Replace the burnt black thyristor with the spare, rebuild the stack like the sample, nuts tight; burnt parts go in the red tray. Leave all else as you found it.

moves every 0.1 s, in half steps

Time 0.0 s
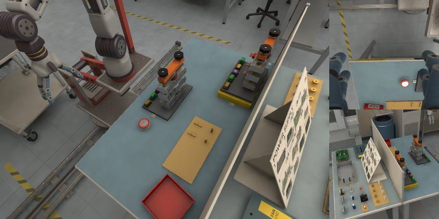C555 R384624376500600500557500582126t518426647i518574647m482574647r482426647e413537462

hold
R513498501500528500500t500504500i500496500m500496500r500504500
R529498503500572500500t500507500i500493500m500493500r500507500
R549496507500602500500t500510500i500490500m500490500r500510500
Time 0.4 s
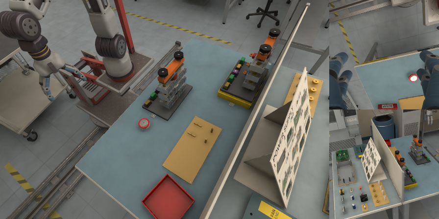C555 R388624376499600500579500561121t518431647i518568647m482568647r482432647e414537463

R567494510500608500500t500510500i500490500m500490500r500510500
R582492511500606500500t500509500i500489500m500489500r500511500
R584492510500604500500t500507500i500489500m500489500r500511500
R582494511501602498500t500505500i500489500m500489500r500511500
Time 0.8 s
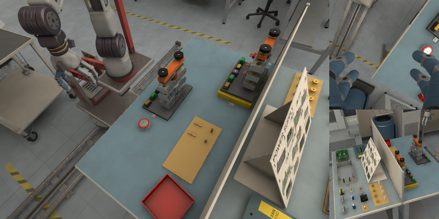C555 R404623378499600500600501491097t518442647i518555647m482555647r482445647e414537469

R580494510501602498500t500505500i500489500m500489500r500511500
R580492510499602497500t500506500i500489500m500489500r500511500
R582492511498602499500t500507500i500489500m500489500r500511500
R582494511501602498500t500508500i500489500m500489500r500511500
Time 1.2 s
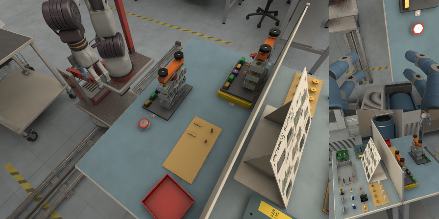C555 R421621380499600500569501428077t518450647i518543647m482543647r482457647e413537472

R582494509501602498500t500509500i500489500m500489500r500511500
R581494509501602498500t500509500i500488500m500488500r500512500
R580492510501602498500t500509500i500494500m500494500r500506500
R580492510501602498500t500509500i500495500m500495500r500505500
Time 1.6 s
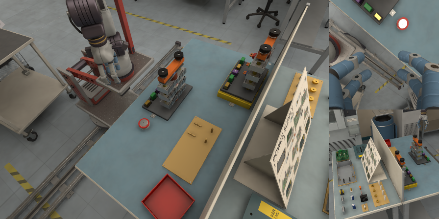C555 R437620382499600500505500400055t518461647i518532647m482532647r482468647e411537470

R580492510500602500500t500510500i500496500m500496500r500504500
R582494511500602500500t500507500
R582494511500604500500t500506500
R584492510499604497500t500503499i500496499m500496499r500504499
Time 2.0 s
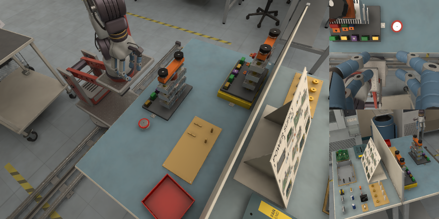C555 R454618384499600500438500421043t518469647i518528647m482528647r482472647e411537466

R584494510499606497500t500508498i500489497m500489497r500512497
R584492512501606498500t500502500i500500499m500500499r500500499
R585494513500608500500i500502500m500502500r500497500
R588492512500610500500r500494501
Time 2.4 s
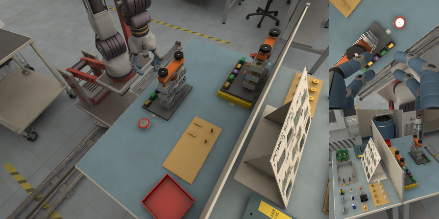C555 R472617386499600500401499485038t518472647i518526646m482526646r482474646e415537461

R580494510501612498500i500503501m500503501r500497501
R564494506501616498500
R543496504500600500500
R523498503500556500500
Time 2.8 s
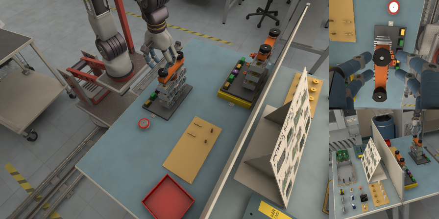C555 R484616387499600500416499554040t518472647i518528647m482528647r482472647e420537455

hold
R500500500501502498500
hold
R498500499
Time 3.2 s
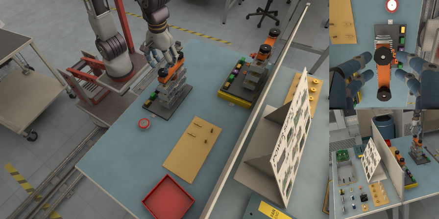C555 R484616387500600500417500556040t518472647i518528647m482528647r482472647e420537455

R498504499
R500514496
R500524494
R500530496
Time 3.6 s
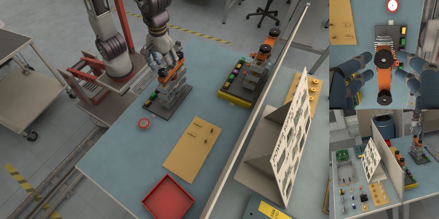C555 R484619387500600500417500556040t518472647i518528647m482528647r482472647e421537454

R500530500t500504500i500497500m500497500r500503500
R500528500498502499500t500507500i500493500m500493500r500507500
R500522500t500510500i500490500m500490500r500510500
Rt500506500i500495500m500495500r500505500
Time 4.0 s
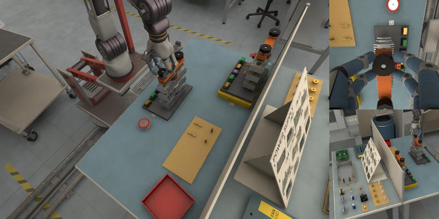C555 R484624386500600500418501557025t518480647i518521647m482521647r482479647e422537454

Rt500506500i500495500m500495500r500505500
Rt500505498i500494498m500494498r500506498
Rt500515494i500479492m500479492r500521492
R500500500500476500500t500524488i500468483m500468483r500532483
R500500500500430500500t500522489i500470484m500470484r500530484
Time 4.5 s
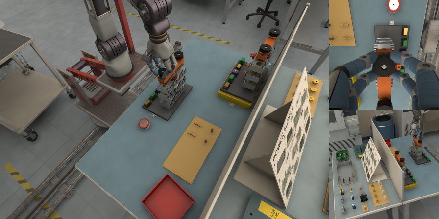C555 R484624386500600500415500552017t519483646i518517646m482516646r482484645e422537454

R500498500500392500500t499517492i500477489m500478489r500522490
R500498500500376500500i500477489m500477489r500521490
R501496498500372500500t497516492i500474487m500477489r500523489
R501496498500370500500t497518491i500472486m500475487r500525487
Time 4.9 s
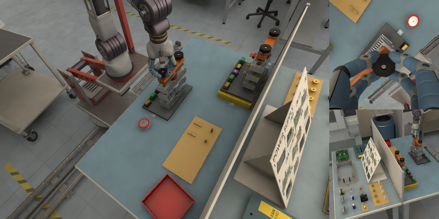C555 R484624387500600500403500475014t521486645i518515645m482514645r482486644e422537453

R501496498498370499500r500525488
R500496500498370499500i501473486r501524488
R500496500500372500500i501474487m501475487
R502498501500372500500t497517492m501476488r501523489
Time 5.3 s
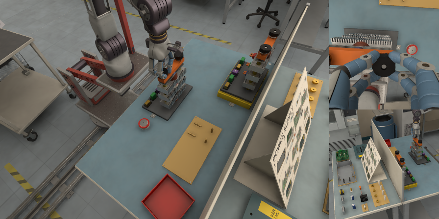C555 R484624386500600500460500408014t521486645i518515645m482514645r482486644e422537454

R502498501501372498500
R502496501501372498500i501474488m501476488r501523490
R502498501500372500500i501475488m501476488r501522490
R501498503498372499500i501475488m501477488r501522490
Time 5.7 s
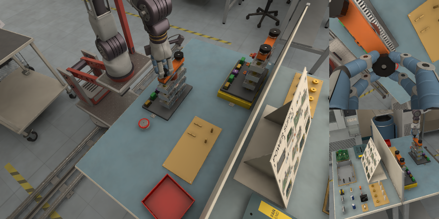C555 R484624386500600500547500412014t521486645i518515645m482514645r482486644e422537453

R501498503500372500500t497516492i501475488m501477489r501521490
R499498502500372500500i501476488m501477489r501521490
R499496502500372500500i502476489m502478489r502521491
R499496502500372500500t497516493i502476489m502478489r502520491
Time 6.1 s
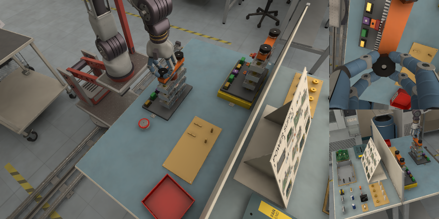C555 R484624386500600500598500482014t520486645i518515645m482514645r482487645e422537453

R499498502500372500500i502476489m502478489r502520491
R499498502500372500500i502477489m502478489r502520491
R499498502500372500500i502477490m502478490r502519491
R499498502500372500500t497515493i502478490m502479490r502519491
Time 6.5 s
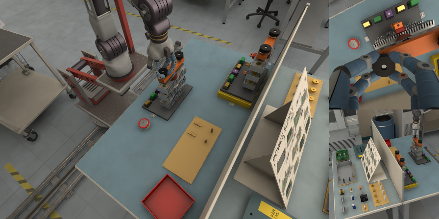C555 R484624386500600500576500565014t520485645i518515645m482514645r482486645e422537453

R497498501500372500500i502478490m502479490r502519491
R497498501500372500500i502478490m502479490r502518492
R497498501500372500500t499508497i501487495m501488495r501510496
R497498501500372500500t500501500i500499500m500499500r500501500
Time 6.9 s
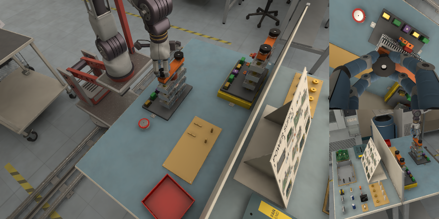C555 R484624386500600500496500600014t520485645i518515645m482514645r482486645e422537453

R498498499500396500500t500499500i500501500m500501500r500499500
R498498499500442500500
Rt499499499i500500499m500501499r500500499
Rt500499500m500501500
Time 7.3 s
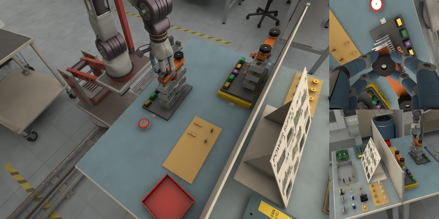C555 R484624386500600500450500587019t520483646i518518646m482516645r482483645e422537454

Rt500495500i500503500m500504500r500497500
Rt499490501i500509501m500510501r500490501
Rt499490501i500512501m500513501r500487501
Rt499493501i500508501m500508501
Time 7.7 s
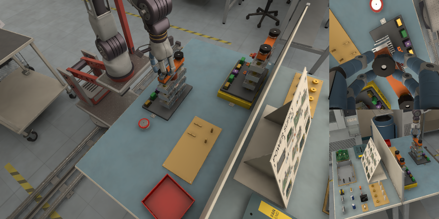C555 R484624386500600500451500587034t520475646i518524646m482524646r482476646e422537454

Rr500496500
R500500500500518500500t499499500
R500500500500564500500r500501500
R500500500500606500500r500501501
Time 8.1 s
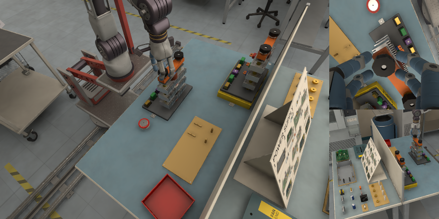C555 R484624386500600500467500594040t519472647i518528646m482528647r482472646e422537454

R500500500500624500500
R500500500500626500500
R500500500500628500500
R500500500500628500500
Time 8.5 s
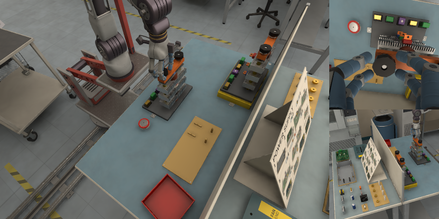C555 R484624386500600500552500585040t518472646i518528646m482528647r482472647e422537454

R500500500500628500500
R500500500502628501500
R500500500502628501500
R500500500500628500500
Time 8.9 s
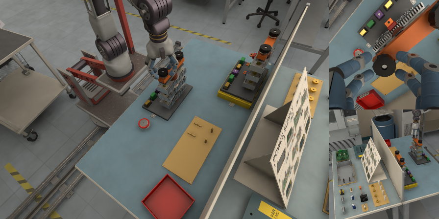C555 R484624386500600500599500512040t518472646i518528646m482528647r482472647e422537453

R499500502500626500500
R500500500500626500500
R500500500500628500500
R500500500500628500500
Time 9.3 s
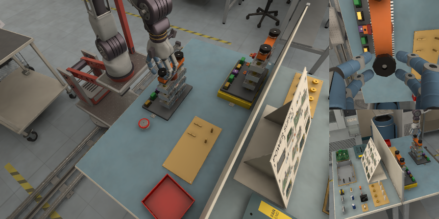C555 R484624386500600500572500430040t518472646i518528646m482528647r482472647e422537454

R500500500500628500500
R500500500500628500500
R500500500500628500500
R500500500500628500500
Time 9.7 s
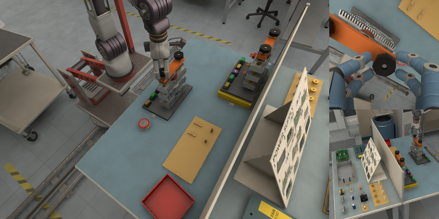C555 R484624386500600500490500400040t518472646i518528646m482528647r482472647e422537454

R500500500500628500500
R500500500500626500500
R500500500500626500500
R500500500500628500500t500503500i500498500m500497500r500503500
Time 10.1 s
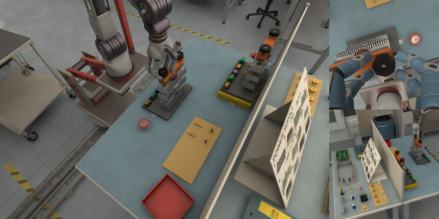C555 R484624386500600500416500445040t518472646i518528646m482528647r482472647e422537454

R500500500500628500500t500506500i500494500m500494500r500507500
R500500500500608500500t500509500i500491500m500491500r500510500
R500500500500564500500i500489500m500490500r500506500
R500500500500504500500t500505500i500495500m500495500r500506500
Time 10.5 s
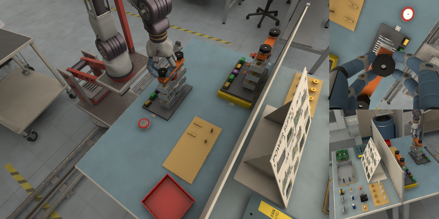C555 R484624386500600500401500514025t518480646i518521647m482520647r482480647e422537454

R500500500500438500500t500504500i500495500m500496500
R500500500500394500500t500509497i500489496m500488496r500514495
R500500500500376500500t500516493i500477489m500476489r500526488
R500500500500372500500t500517492i500475487m500474487r500528486
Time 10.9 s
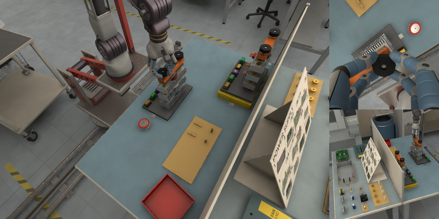C555 R484624386500600500410500455016t519484646i518516646m482515646r482484646e422537454

R500500500500372500500i500476488m500477488r500526487
R499498502500372500500r500526487
R499498502500372500500t499515493i500476488m500477489
R499498502500372500500m500478489
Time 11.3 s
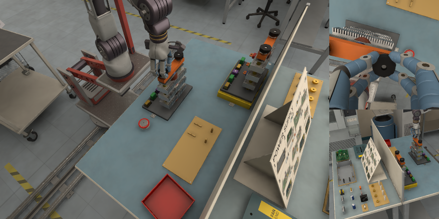C555 R484624386500600500479500402014t519485645i518516645m482514645r482484646e422537453

R499498502500372500500i500477489
R499498502500372500500
R499498502500372500500
R499498502500372500500
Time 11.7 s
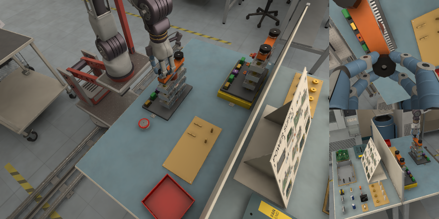C555 R484624386500600500563500423014t519486645i518516645m482514645r482485646e422537454

R499498502500372500500
R499498502500372500500
R499498502500372500500i500476488
R499498502500372500500
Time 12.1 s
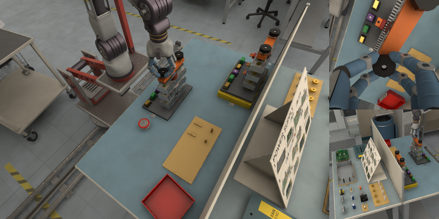C555 R484624386500600499600500502014t519485645i518516645m482514645r482484646e422537454

R499498502500372500500
R497498501500372500500
R497498501500372500500
R499498502500372500500
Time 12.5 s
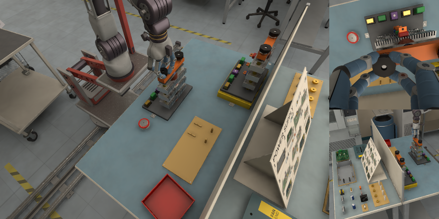C555 R484624386500600500561500579014t519485645i518516645m482514645r482484646e422537454

R499498502500372500500
R497498501500372500500t499509496i500485494m500486494r500516493
R497498501500372500500t500502499i500497499m500498499r500503499
R498498499500392500500t500499500i500501500m500501500r500499500
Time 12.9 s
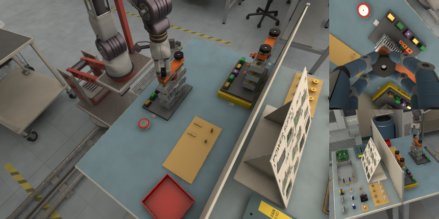C555 R484624387500600500476500597015t519484645i518516645m482515645r482483646e422537454

R500498500500438500500
R500498500500478500500i500501500m500501500
Rt500499500r500500499
Rt500496500i500503500m500504500r500497500
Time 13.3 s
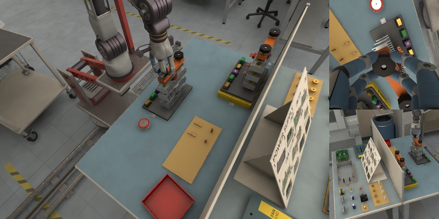C555 R484624386500600500450500587019t519483645i518518646m482516646r482482646e422537454

Rt499490500i500509500m500510500r500491500
Rt499487500i500512500m500513500r500489500
Rt499492501i500508501m500510501r500492500
Rt500497501i500503501m500504501r500497500
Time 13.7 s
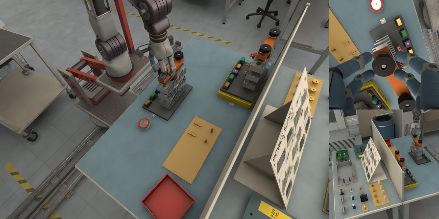C555 R484623386500600500450500587040t518471646i518528646m482527646r482472646e422537454

R500500500500526500500t500501501
R500500500500574500500
R500500500500612500500
R500500500500626500500
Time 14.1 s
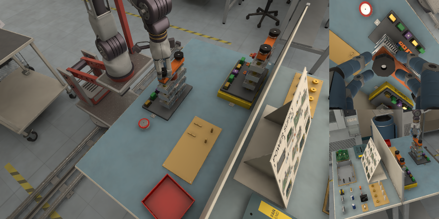C555 R484623386500600500492500600040t518472647i518528647m482528647r482472646e422537454

R500500500500628500500
R500500500500628500500
R500500500502628501500
R500500500502626501500
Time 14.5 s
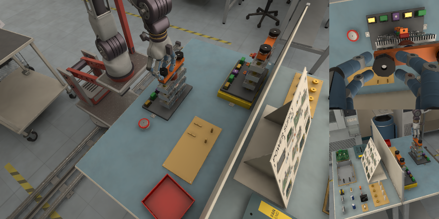C555 R484623386500600500573500568039t518472647i518528647m482528647r482472646e422537454

R500502500500626500500
R500500500500628500500
R500500500500628500500
R500500500500628500500
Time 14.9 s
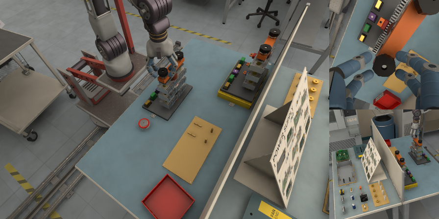C555 R484623386500600500599500486039t518472647i518528647m482528647r482472646e422537454

R500500500500628500500
R500500500500628500500
R500500500500628500500
R500500500500628500500
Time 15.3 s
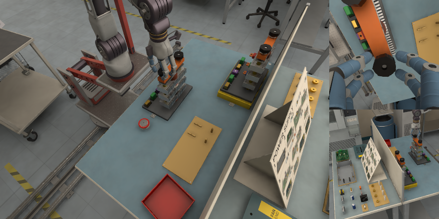C555 R484623386500600500551500414039t518472647i518528647m482528647r482472646e422537454

R500500500501628498500
R500500500501626498500
R500500500500626500500
R500500500502628501500
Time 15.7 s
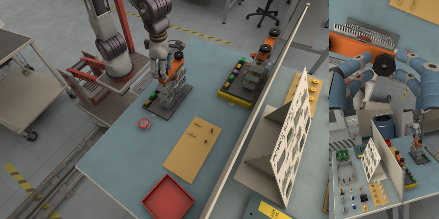C555 R484623386500600500465500406039t518472647i518528647m482528647r482472646e422537454

R500500500500628500500
R500500500500628500500
R500500500500628500500t500503500i500496500m500497500r500502501
R500500500500628500500t500507500i500493500m500493500r500506501
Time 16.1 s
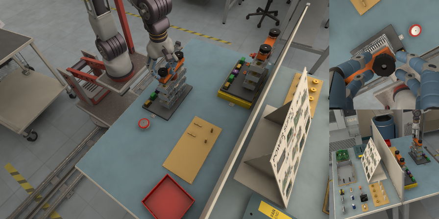C555 R484624386500600500405500470038t518473647i518527647m482528647r482472646e422537454

R500500500500600500500t500510500i500490500m500490500r500509500
R500500500500552500500t500505500i500495500m500494500r500507500
R500500500500488500500t500505500i500495500m500495500r500506500
R500500500500428500500t500501500i500499500m500499500r500501500
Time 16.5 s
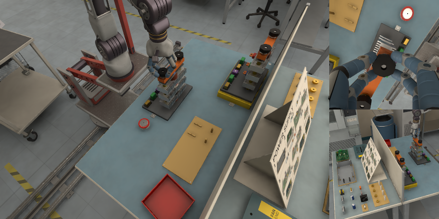C555 R484623386500600500400500509023t519480647i518520647m482520647r482480647e422537454

R500500500500388500500t500511496i500485495m500486495r500514495
R499500502500374500500t500518492i500473487m500474488r500526487
R499500502500372500500t500524488i500466481m500467482r500534482
R499498502500372500500t499524488i500466481m500467482r500533482
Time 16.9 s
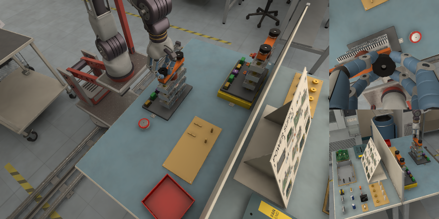C555 R484624386500600500426500433016t520484645i518516646m482516645r482484645e422537454

R500498500500372500500t498525488i500464480m500466481r500533482
R500496500500372500500t498523489i500465481m500467482
R500496500500372500500t498522489i500467482m500469483r500530484
R499496502500372500500t498521490i500468483m500470484r500529485
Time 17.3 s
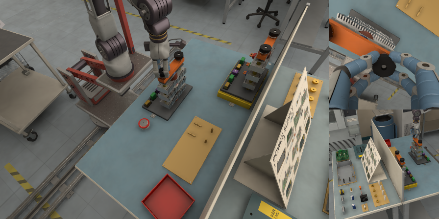C555 R484624386500600500506500400014t520486645i518516645m482515645r482486645e422537454

R499496502500372500500t498519491i500470485m500472486r500527486
R499496502500372500500m500473486r500526487
R499496502500372500500t498518492i500471486m500473487r500525488
R499496502500372500500t498517492i500472486m500474487r500524488
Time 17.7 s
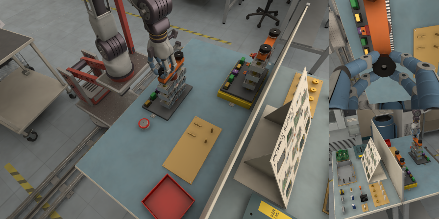C555 R484624386500600500582500443015t520486645i518516646m482515645r482486645e422537454

R499498502500372500500i500473487m500475488
R499498502500372500500t498516493i500473488r500523489
R499496502500372500500i500474488m500476489
R499496502500372500500i500475489r500522490
